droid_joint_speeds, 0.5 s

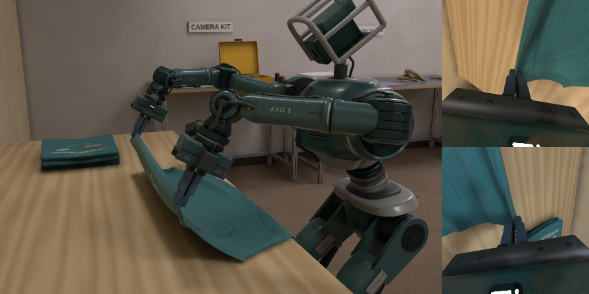R joints 113 56 -105 93 -95 69 -52, 584 -319 947, 50 0 -87, 87 -1 50, 4. L joints 113 55 -105 93 85 -69 -52, 586 314 943, 49 0 -87, -87 1 -49, 4. Torso joints 262. Base. Camera 784 1180 1269, -30 -92 -24, -95 31 -1

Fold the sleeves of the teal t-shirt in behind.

[-0.18, -0.20, -0.03, -0.34, 0.00, -0.19, -0.11, 0.98, -0.18, -0.20, -0.03, -0.35, 0.01, 0.18, -0.12, 0.99, 0.000, 0.000, 0.000, 0.000]
